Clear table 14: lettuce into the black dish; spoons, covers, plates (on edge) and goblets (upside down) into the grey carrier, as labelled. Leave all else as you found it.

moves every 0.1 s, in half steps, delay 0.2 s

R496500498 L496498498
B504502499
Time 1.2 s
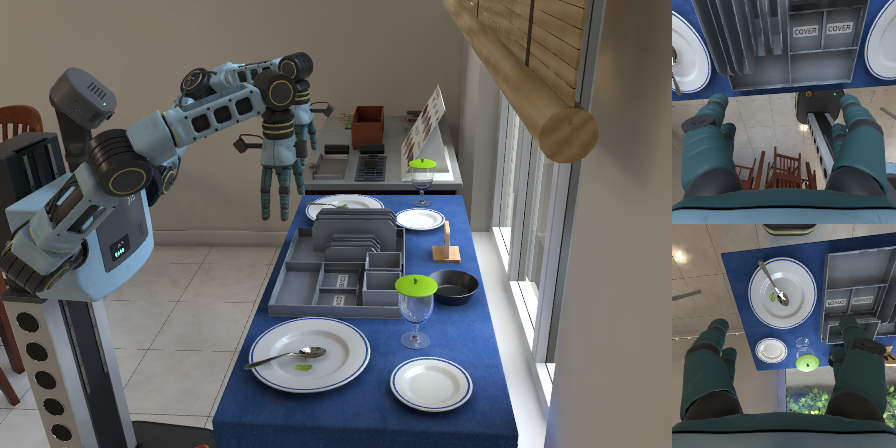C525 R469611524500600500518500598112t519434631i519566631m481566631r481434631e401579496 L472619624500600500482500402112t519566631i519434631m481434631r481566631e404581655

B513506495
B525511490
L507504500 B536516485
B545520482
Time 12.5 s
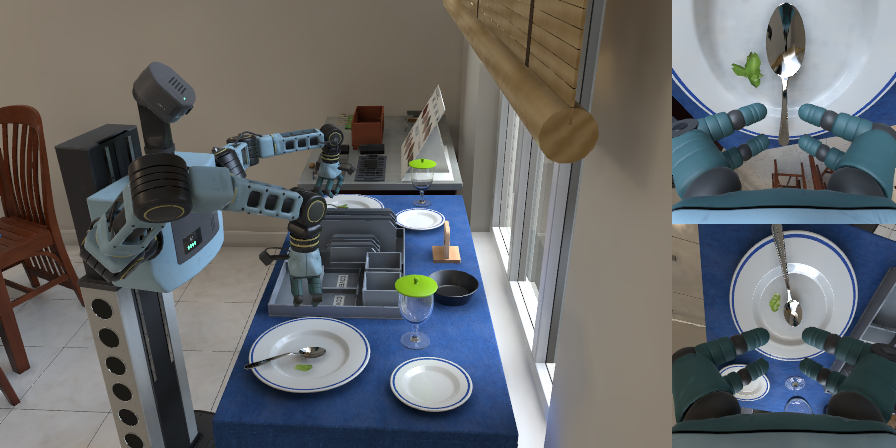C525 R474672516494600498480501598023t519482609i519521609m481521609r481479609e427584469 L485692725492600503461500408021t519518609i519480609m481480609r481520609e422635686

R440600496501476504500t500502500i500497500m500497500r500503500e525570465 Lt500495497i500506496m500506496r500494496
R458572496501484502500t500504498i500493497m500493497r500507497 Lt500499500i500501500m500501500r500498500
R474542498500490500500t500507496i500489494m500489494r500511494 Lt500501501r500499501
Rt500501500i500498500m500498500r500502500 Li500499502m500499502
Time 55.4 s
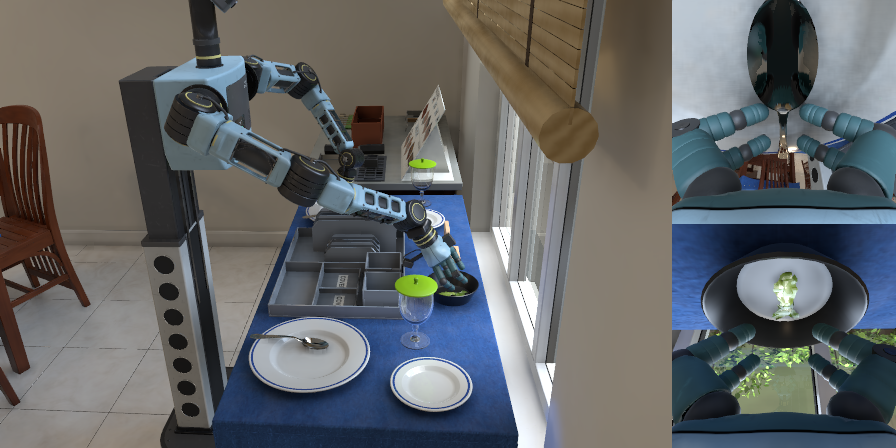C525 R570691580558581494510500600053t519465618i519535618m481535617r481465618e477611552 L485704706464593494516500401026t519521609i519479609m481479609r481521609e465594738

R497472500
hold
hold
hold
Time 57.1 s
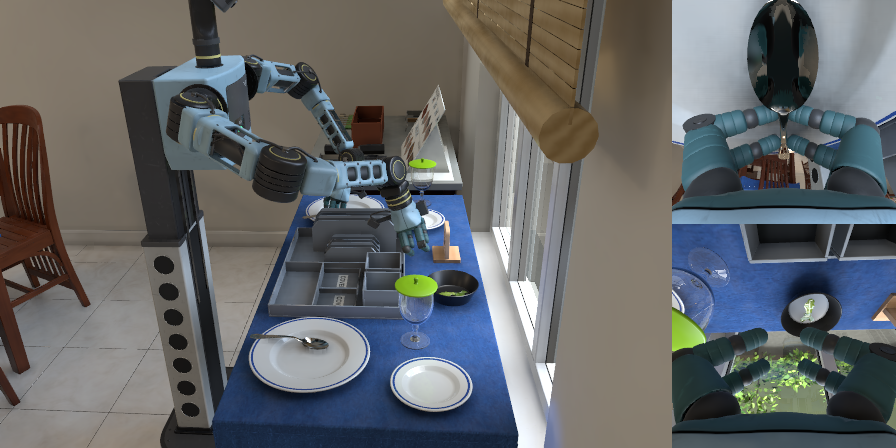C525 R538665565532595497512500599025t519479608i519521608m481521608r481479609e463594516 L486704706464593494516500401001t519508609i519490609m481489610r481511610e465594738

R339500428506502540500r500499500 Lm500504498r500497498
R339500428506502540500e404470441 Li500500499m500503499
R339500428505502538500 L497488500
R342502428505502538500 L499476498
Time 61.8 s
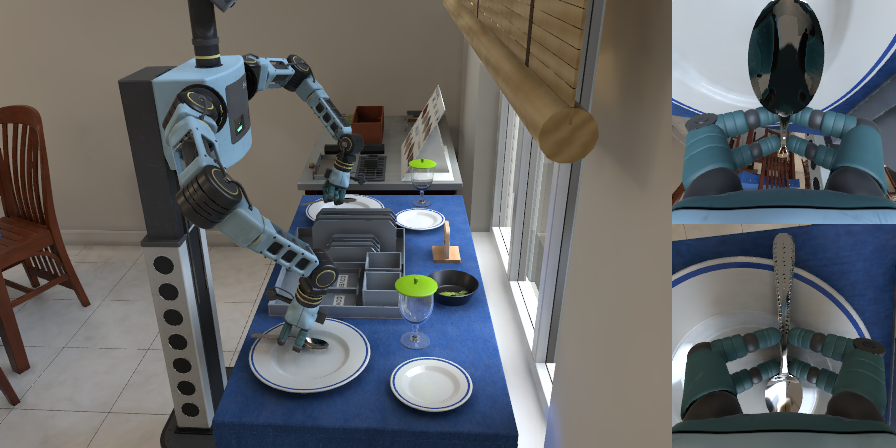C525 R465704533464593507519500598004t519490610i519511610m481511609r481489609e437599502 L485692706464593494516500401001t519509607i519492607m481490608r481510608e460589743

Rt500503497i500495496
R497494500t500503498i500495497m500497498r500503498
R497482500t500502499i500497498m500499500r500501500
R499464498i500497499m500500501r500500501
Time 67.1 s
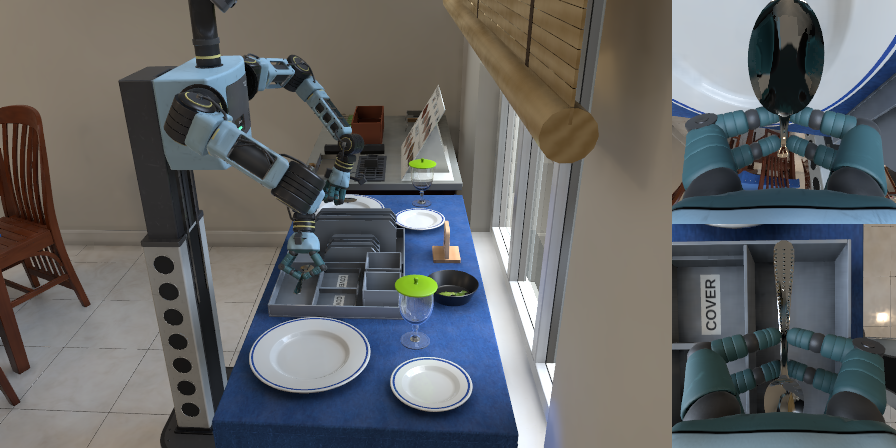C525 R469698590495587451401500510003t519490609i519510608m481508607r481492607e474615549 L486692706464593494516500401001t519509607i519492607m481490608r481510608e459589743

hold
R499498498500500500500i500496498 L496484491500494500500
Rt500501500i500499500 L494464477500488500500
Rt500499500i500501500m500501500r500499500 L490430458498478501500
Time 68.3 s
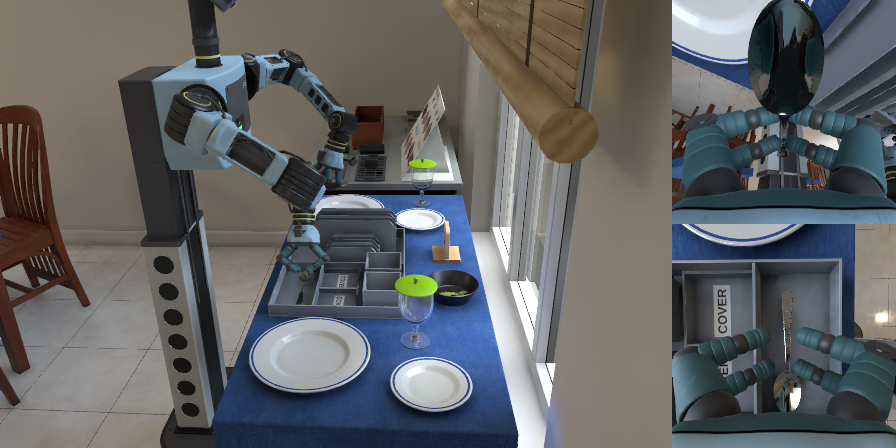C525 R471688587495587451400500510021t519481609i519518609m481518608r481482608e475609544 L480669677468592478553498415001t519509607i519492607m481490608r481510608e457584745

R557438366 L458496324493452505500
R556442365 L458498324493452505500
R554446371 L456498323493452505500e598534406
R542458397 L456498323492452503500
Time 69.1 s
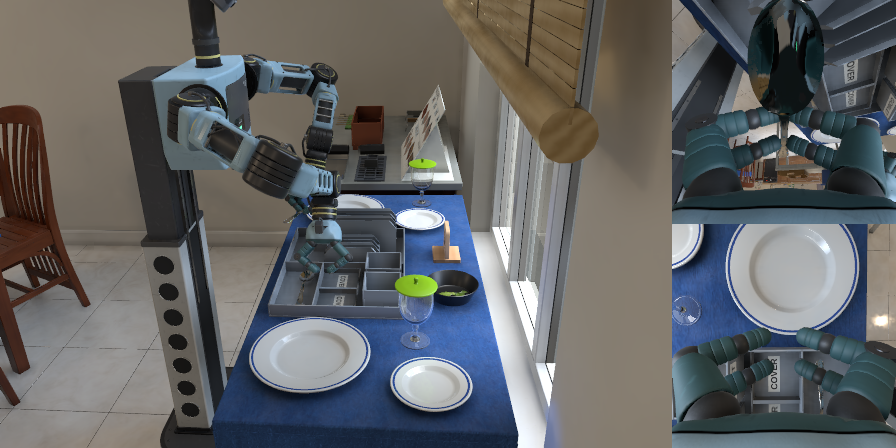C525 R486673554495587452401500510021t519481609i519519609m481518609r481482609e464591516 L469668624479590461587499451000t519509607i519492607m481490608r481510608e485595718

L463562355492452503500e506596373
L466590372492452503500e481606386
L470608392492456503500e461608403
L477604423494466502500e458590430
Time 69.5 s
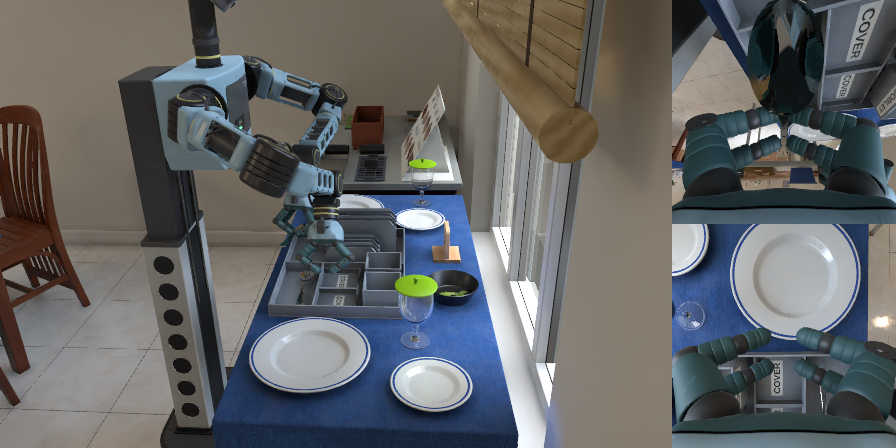C525 R486672553495587451401500510021t519481609i519519609m481518609r481482609e464590516 L465676601488588455597500474000t519509607i519492607m481490608r481510608e488609698

L485588454496478501500e463564455
R498498501 L491558480
hold
hold
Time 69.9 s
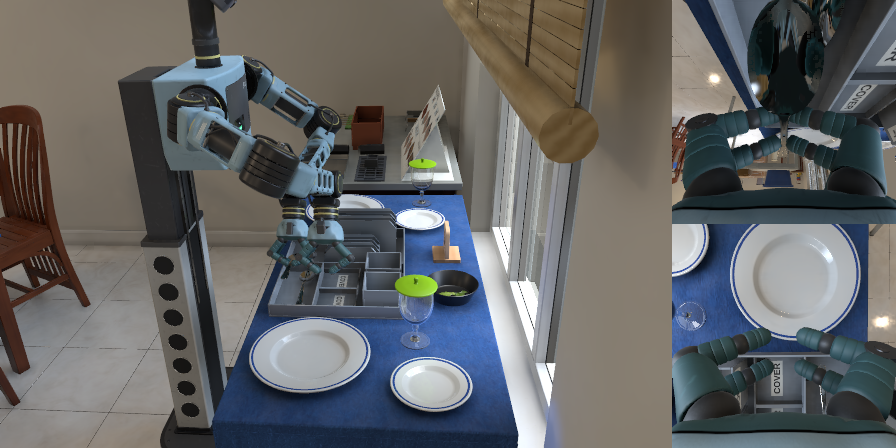C525 R486672553495587451401500510021t519481609i519519609m481518609r481482609e464591516 L462690591494587452599501489000t519509607i519492607m481490608r481510608e483620689

Lm500503498r500497498
Lt500501500i500498500m500502499r500498499
Lt500501501i500498501
hold
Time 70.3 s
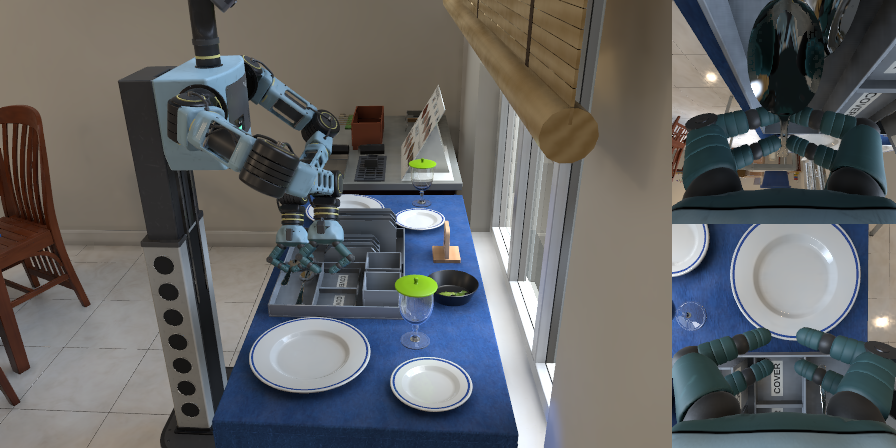C525 R486672553495587451401500510021t519481609i519519609m481518609r481482609e464591516 L462692590495587451599500489000t519509607i519492607m481490608r481510608e482621688

Lm500502499r500498499
R498498504
L500500503
hold
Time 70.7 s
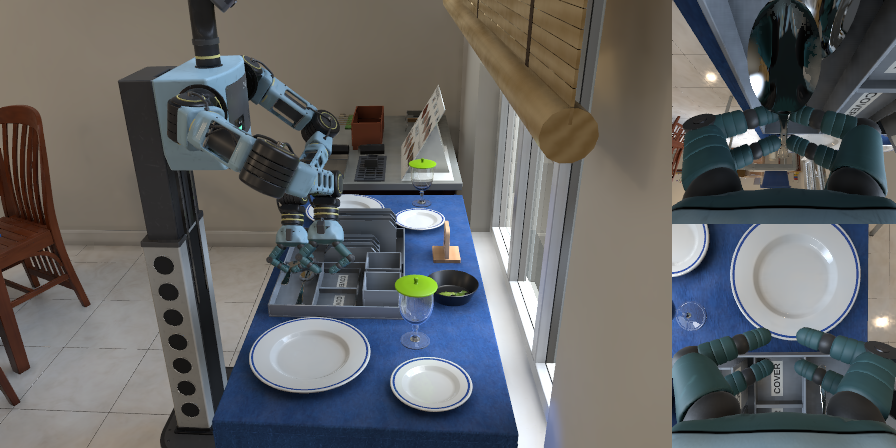C525 R486672553495587451401500510021t519481609i519519609m481518609r481482609e464591516 L462692590495587451599500489003t519510608i519490608m481489609r481510609e482621688

R498498504
hold
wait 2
L498514501
L498528501
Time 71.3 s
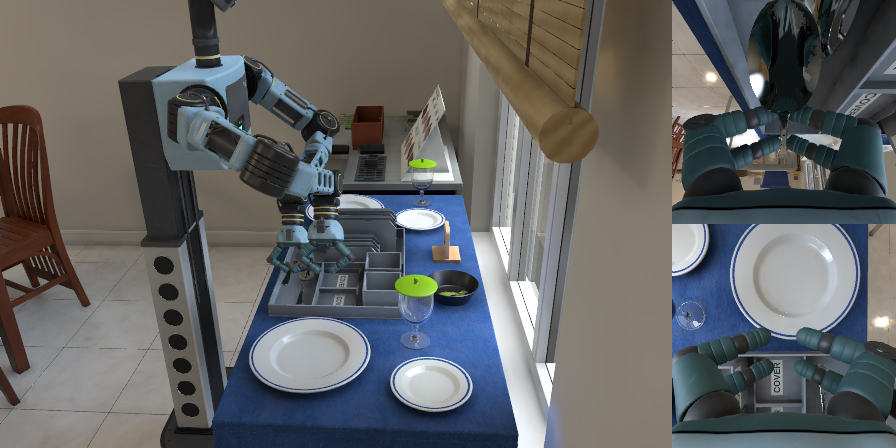C525 R486672553495587451401500510021t519481609i519519609m481518609r481482609e464591516 L462692591495587451599500489003t519510608i519490608m481489609r481510609e482621688

L497536502
L497532502
L497522502
L498512501500498500500
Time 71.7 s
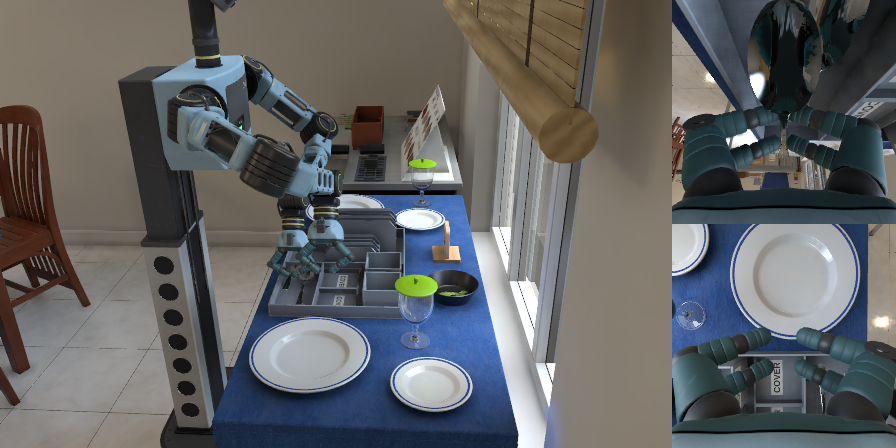C525 R486672553495587451401500510021t519481609i519519609m481518609r481482609e464591516 L462697590495587451599500489003t519510608i519490608m481489609r481510609e480623688

hold
hold
hold
hold
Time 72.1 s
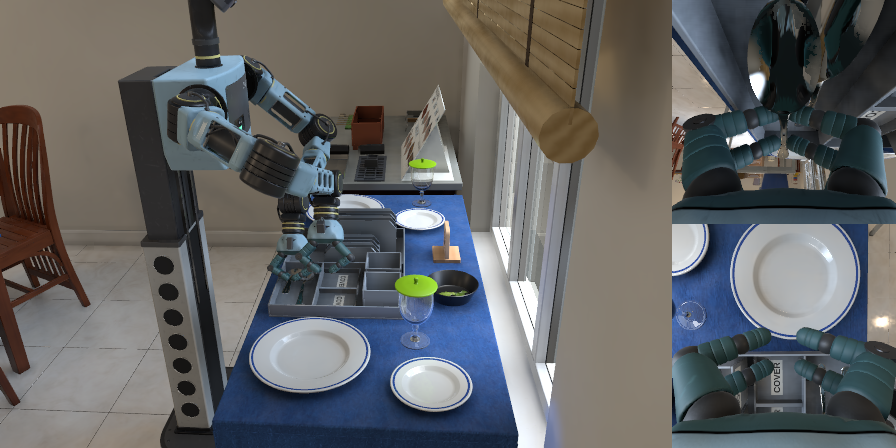C525 R486672553495587451401500510021t519481609i519519609m481518609r481482609e464591516 L462698590495587451600500490003t519510608i519490608m481489609r481510609e480624688

Lt500502500i500498500m500500499r500501499
Lt500506501i500494501m500495500r500505500
Lt500508500i500492501m500493500r500508500
Lm500493501
Lt500504500
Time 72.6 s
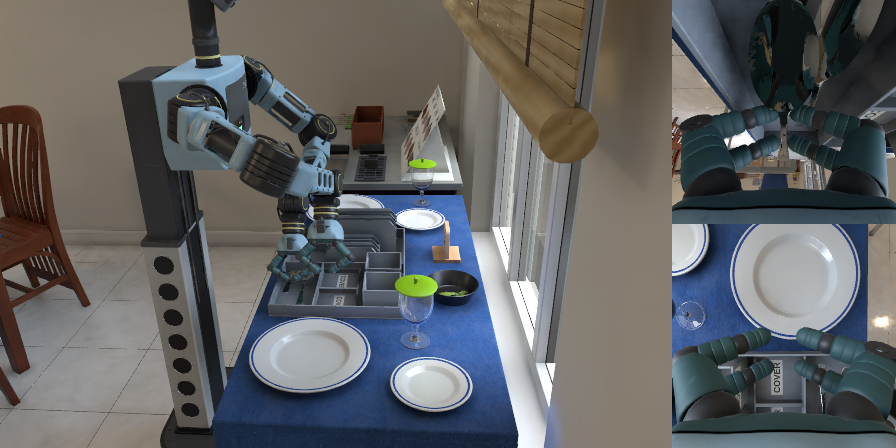C525 R486672553495587451401500510021t519481609i519519609m481518609r481482609e464591516 L462698590495587451600500490013t519515609i519485609m481486609r481514609e480624688

Lm500498500
hold
hold
hold
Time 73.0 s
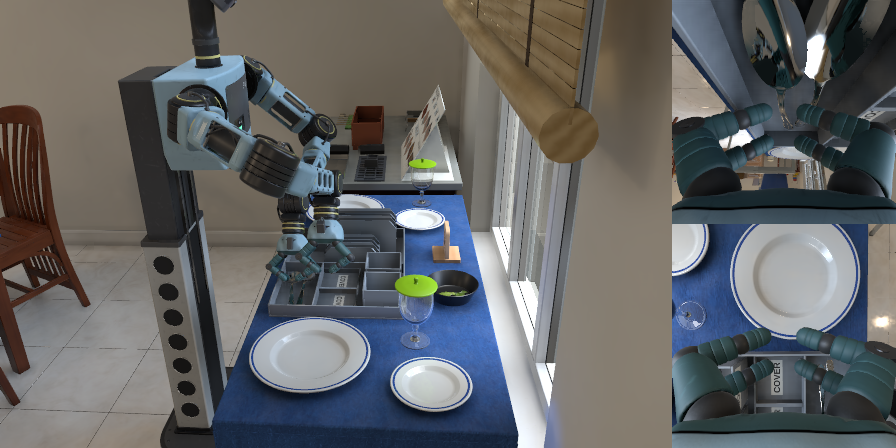C525 R486672553495587451401500510021t519481609i519519609m481518609r481482609e464591516 L462698590495587451600500490021t519519609i519482609m481482609r481519609e480624688

L498496501
L498490501
L498478501
L498458501
L498442501e520476508
L498442501e519476506
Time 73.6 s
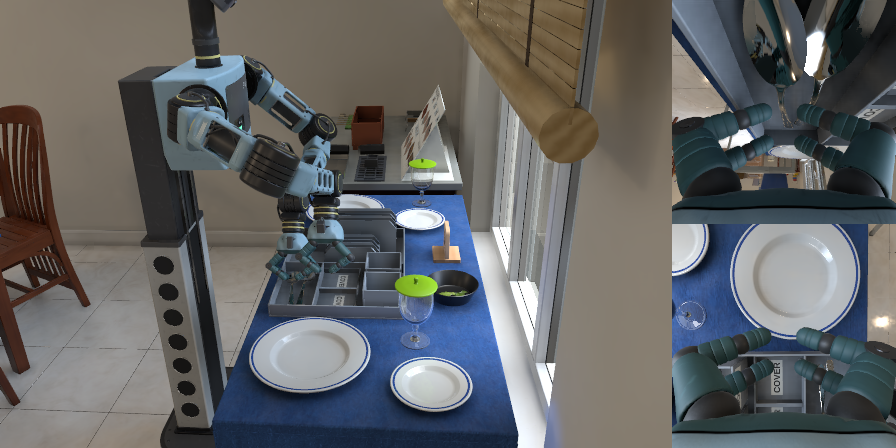C525 R486672553495587451401500510021t519481609i519519609m481518609r481482609e464591516 L462697590495587451600500490021t519519609i519482609m481482609r481519609e480623688

L498452501e518478504
L497470502
hold
hold
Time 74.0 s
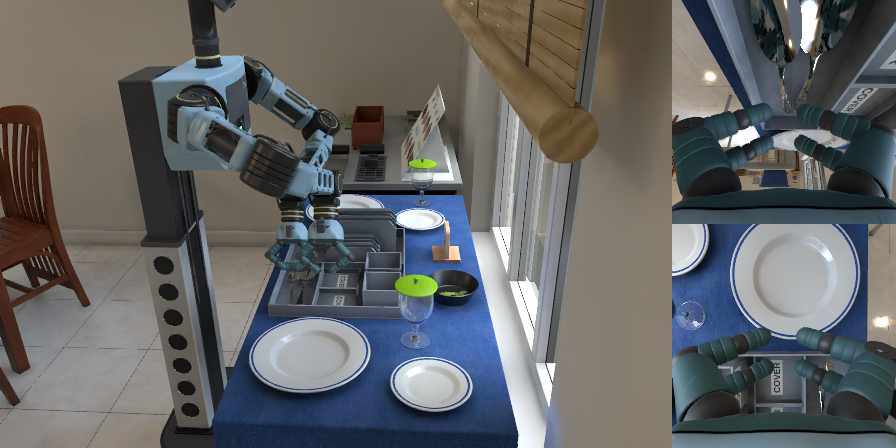C525 R486672553495587451401500510021t519481609i519519609m481518609r481482609e464591516 L462688590495587451600500490021t519519609i519482609m481482609r481519609e483620689

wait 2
Rt500500501i500500501m500500501r500500501
Rt500495508i500505508m500505508r500495508
Rt500481518i500520519m500520519r500480519
Rt500465520i500537521m500537521r500463521
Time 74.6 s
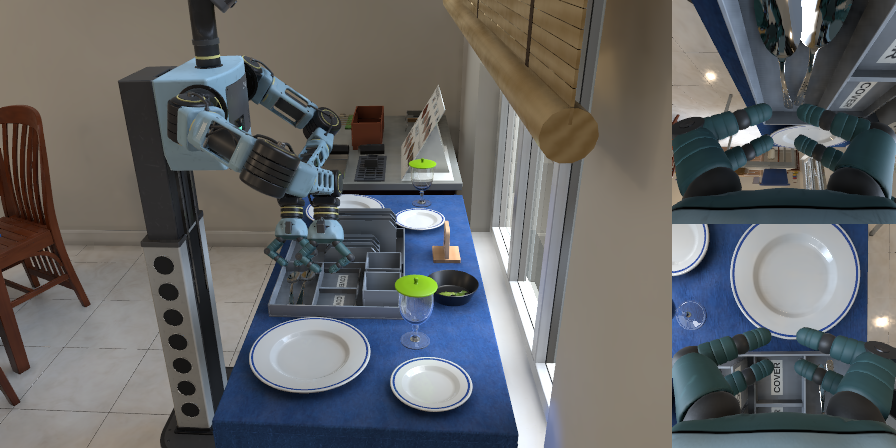C525 R486672553495587451401500510021t519481610i519519609m481519609r481481609e464591516 L462687590495587451600500490021t519519609i519482609m481482609r481519609e483620689

Rt500461513i500537515m500538515r500462515
Rt500474505i500530505m500530505r500470505
Rt500486500
hold
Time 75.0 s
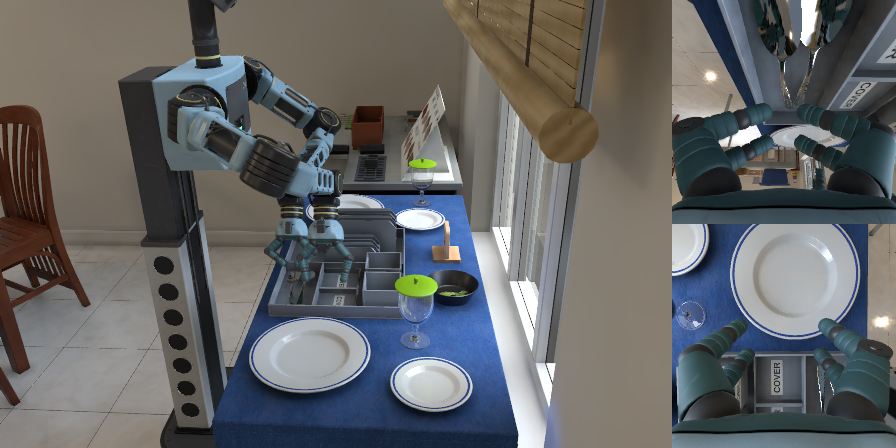C525 R486672553495587451401500510096t519442632i519554632m481555632r481445632e464591516 L462687591495587451600500490021t519519609i519482609m481482609r481519609e483620689

hold
Rm500501500r500499500 Lr500500501
Lt500505507i500494507m500495507r500505507
Lt500519518i500480518m500480518r500520518
Lt500534521i500463521m500463521r500537521
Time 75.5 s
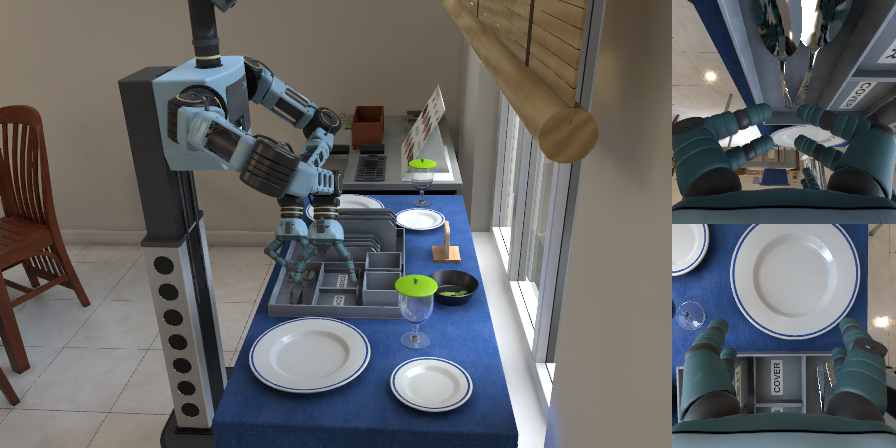C525 R486672553495587451401500510112t519434631i519566631m481566631r481434631e464591516 L462687591495587451600500490021t519519609i519482609m481481609r481519609e483620689

Lt500539514i500463516m500462516r500537516
Lt500526505i500470506m500469506r500530506
Lt500514499
Lt500505499i500492499m500493499
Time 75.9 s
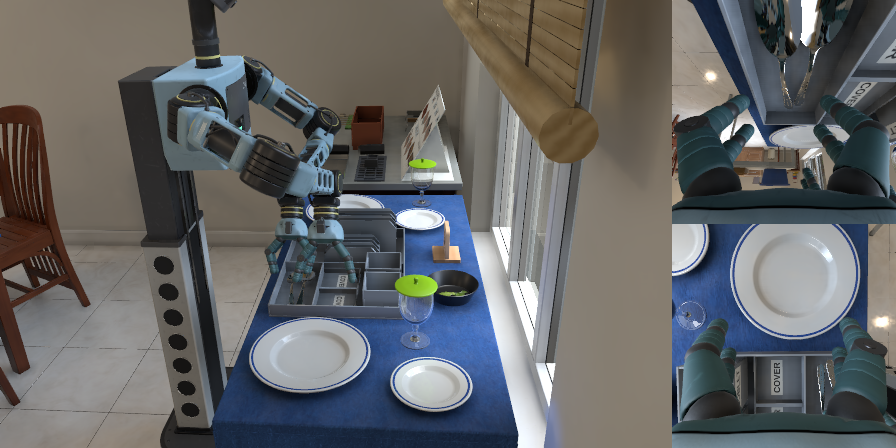C525 R486672553495587451401500510112t519434631i519566631m481566631r481434631e464591516 L462687591495587451600500490085t519552631i519451631m481451631r481549631e483620689

hold
R500496500t500506500i500494500m500494500r500506500 L501498502t500495501i500506500m500505500r500495500
R508484497502500499500t500512500i500488500m500488500r500512500 L511492509502504496500t500487501i500512500m500512500r500488500
R519466492504500499500t500512500i500488500m500488500r500512500 L528484522504508492500t500488500
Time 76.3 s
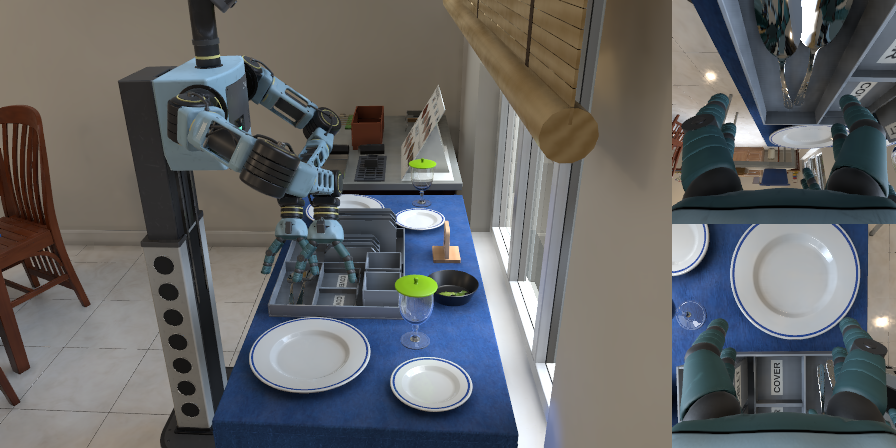C525 R486672553495587451401500510112t519434631i519566631m481566631r481434631e464591516 L462687590495587451600500490112t519566631i519434631m481435631r481566631e483620689

R541432481509500499500t500511500i500489500m500489500r500511500 L556468541510516486500t500490499i500510499m500511499r500490499
R561404472514500500500t500511500i500489500m500489500r500511500 L583454561513524481500t500490499i500511499m500510499r500490499
R587398460518500497500t500511500i500489500m500489500r500511500 L605440575518530477500t500489500i500511500m500511500r500489500e544404548
R607408451519500499500t500511500i500489500m500489500r500511500 L617434586521534475500t500488500i500512500m500512500r500488500e539394551
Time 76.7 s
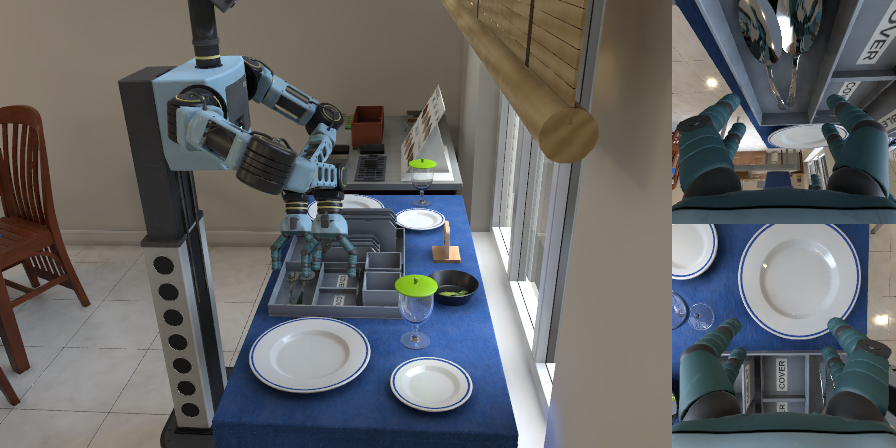C525 R491664551495589455401500510083t519451631i519551631m481551631r481449631e462586513 L469683596497589455598495483084t519549631i519449631m481449631r481551631e486614692

R628438441520500498500t500511500i500489500m500489500r500511500 L622430590522534472500t500488500i500513500m500512500r500488500e531392554
R643464433520500498500t500511500i500489500m500489500r500511500 L625430593522536472500t500488500i500512500m500512500r500489500
R654484427521500495500t500512500i500489500m500489500r500511500e528490522 L624432596523536474500t500488500i500512500m500512500r500488500
R654492427519498496500t500512500i500488500m500488500r500512500 L625434600521536475500t500488500i500512500m500512500r500488500
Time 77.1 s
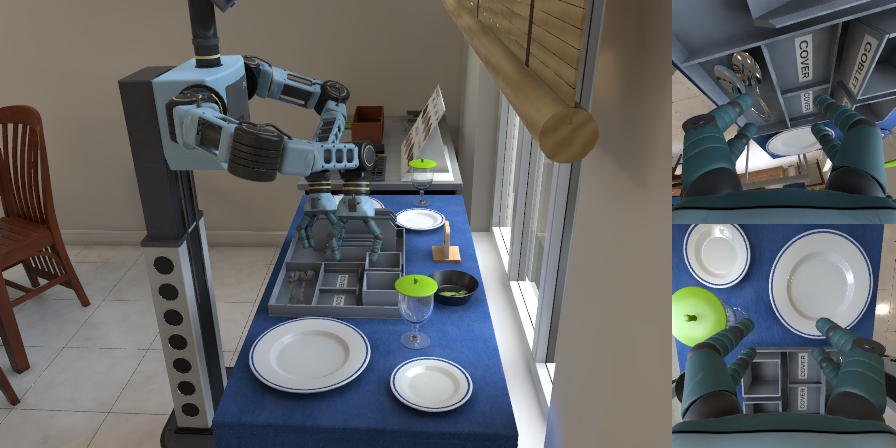C525 R510653543495593465401499510057t519465631i519538631m481538631r481462631e459581511 L488673609503594465592484465055t519534631i519464631m481463631r481537631e492598701

R636496436517498496500t500506500i500488500m500488500r500512500 L621438605521536478500t500495500i500511500m500512500r500488500
R608498448513498494500t500506500i500494500m500494500r500506500 L620442611521536478500t500495500i500505500m500505500r500495500
R567498467i500494500m500494500r500506500 L616446616521536481500i500505500m500505500r500495500
R534498483504500495500t500505498i500494498m500494498r500506498 L613448618521536481500t500495499i500505499m500505499r500495499
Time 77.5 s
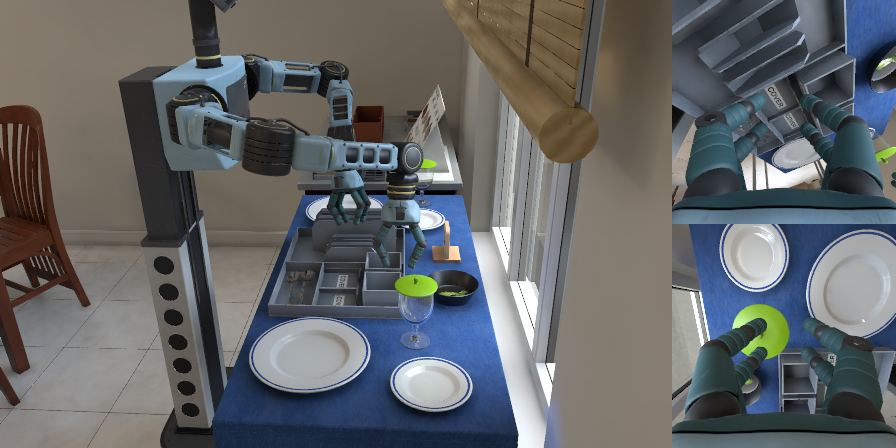C525 R530652533495596474401498510035t519475632i519526632m481526632r481474632e464580515 L505665623508596473583479448034t519525631i519475631m481475631r481526631e491589708

Rt500501499i500498499m500498499r500502499 L613450621520534483500t500499500i500501500m500501500r500499500
Ri500499500m500499500r500501500 L611452622520536483500i500501500m500501500r500499500
Rt500499501e502502503 L608456625520536483500e474468540
L603458628520536483500
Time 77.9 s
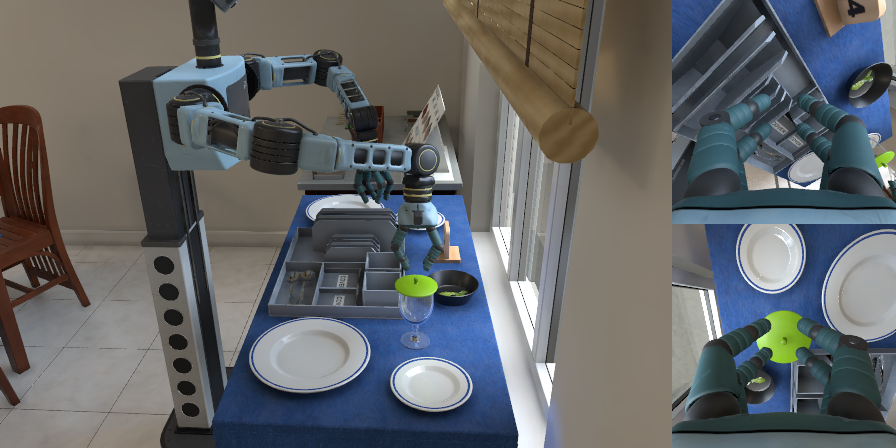C525 R537652530498597476400500510027t519479630i519522631m481522631r481478631e467581518 L525656644514597482567478429027t519521631i519478631m481478631r481523631e486580720

L598460634517536483500
L593460638517536483500
L589462643517536483500
L586464645517536483500
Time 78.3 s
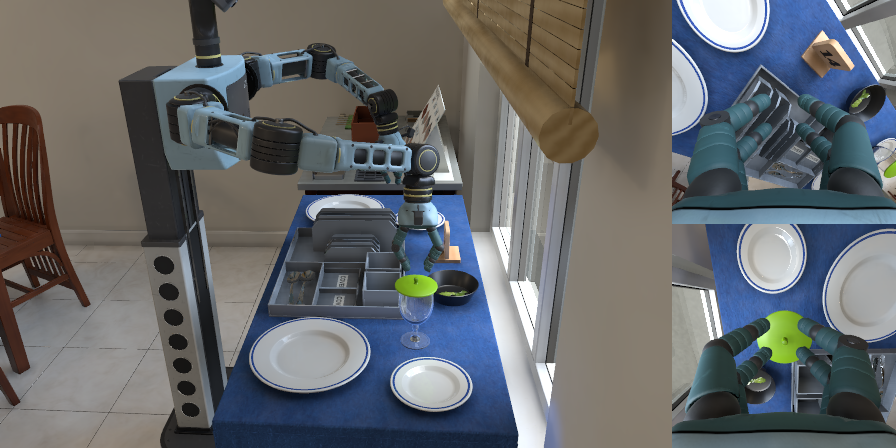C525 R537652530498597476400500510027t519478631i519522631m481522631r481478631e467581518 L542650664519597488550480416027t519522631i519478631m481478631r481522631e481577726

L581472646517536483500
L576478649517536483500
L569490652517538483500
Re505502504 L561500655519538482500e479506519
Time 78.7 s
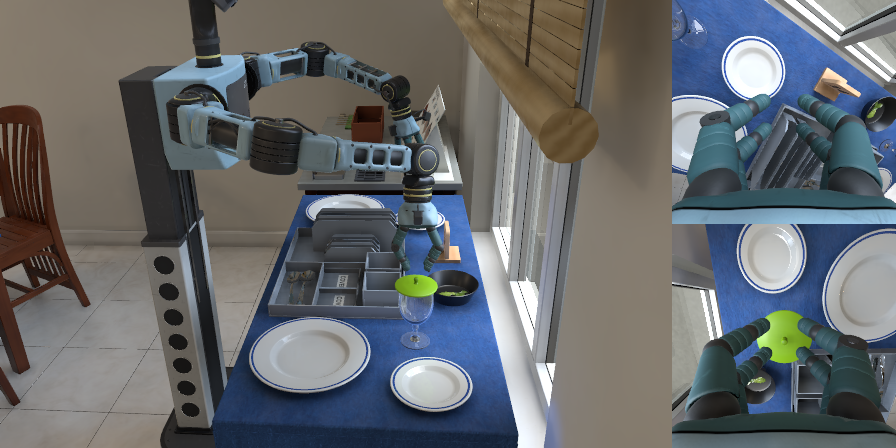C525 R537652530498597476400500510027t519478631i519522631m481522631r481478631e467581518 L555645687526596492531484406027t519522631i519478631m481478631r481522631e477576731

L552514659519538479500e479510519
L546522661518538477500
L539528659518536477500
L533530651517534478500
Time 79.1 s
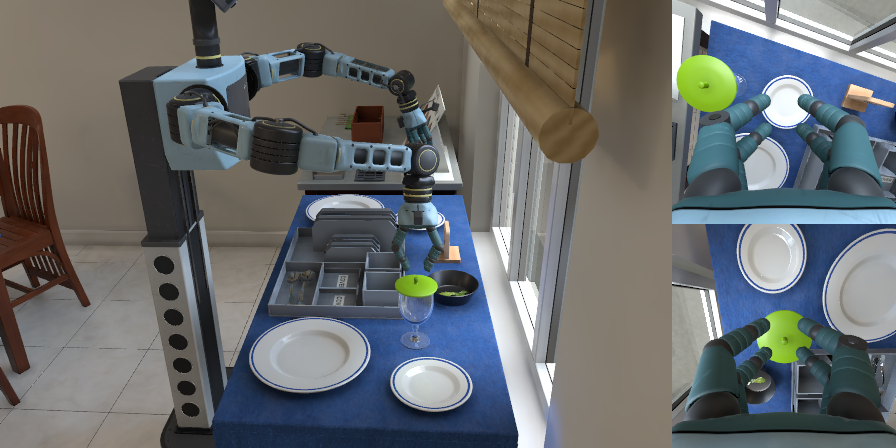C525 R537652530498597476400500510027t519478631i519522631m481522631r481478631e467581518 L563646708532594494513490401027t519522631i519478631m481478631r481522631e474577734

L526524624514528482500
L520518591512522486500
L511510554
hold
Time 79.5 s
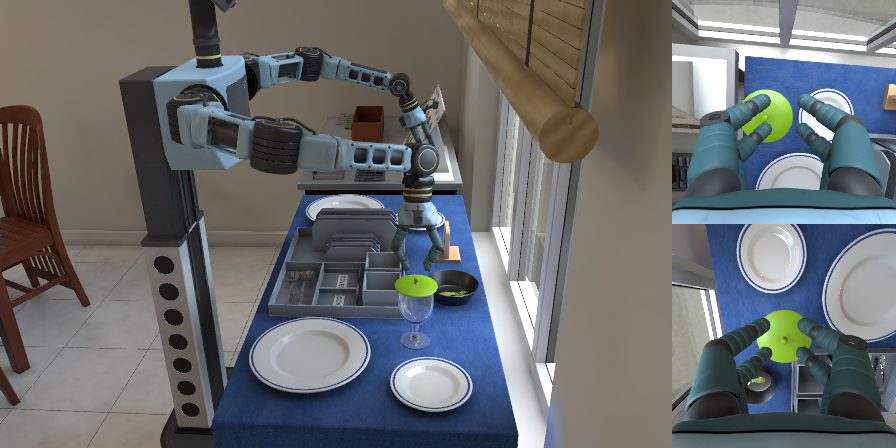C525 R537652531498597476400500510027t519478631i519522631m481522631r481478631e467581518 L570650732542591495493498400027t519522631i519478631m481478631r481522631e472581736

hold
hold
hold
hold
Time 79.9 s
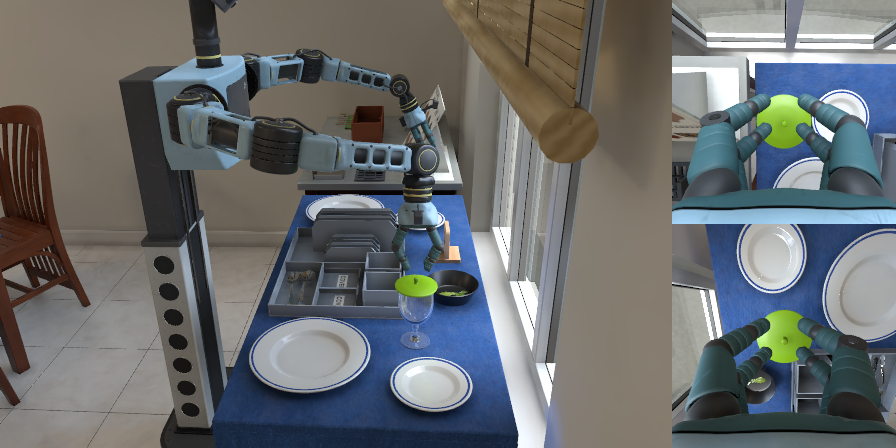C525 R537652530498597476400500510027t519478631i519522631m481522631r481478631e467581518 L570651736543590496490500400027t519522631i519478631m481478631r481522631e472582736

hold
L498498497
R498500497 L497498495
hold
L497498495
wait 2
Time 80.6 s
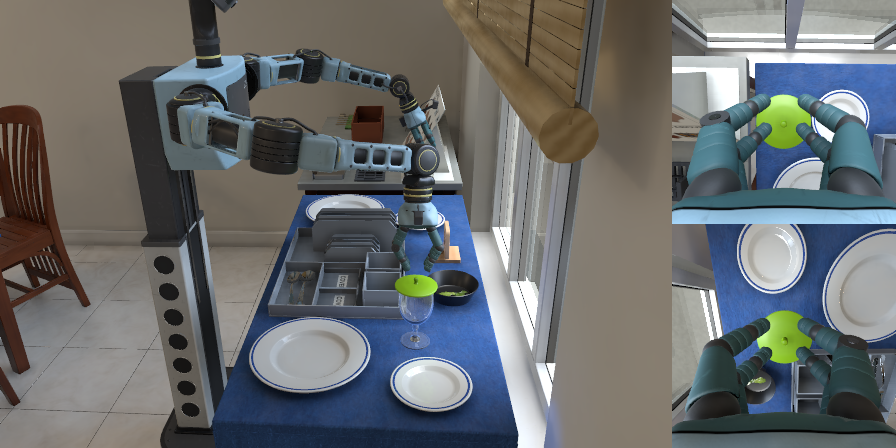C525 R537652530498597476400500510027t519478631i519522631m481522631r481478631e467581518 L570651735543590496490500400027t519522631i519478631m481478631r481522631e472582736

hold
R496508498 L496506498
R496518498 L496518498
R497532500 L496532498
R497542500 L496540498
R497544500 L497540500
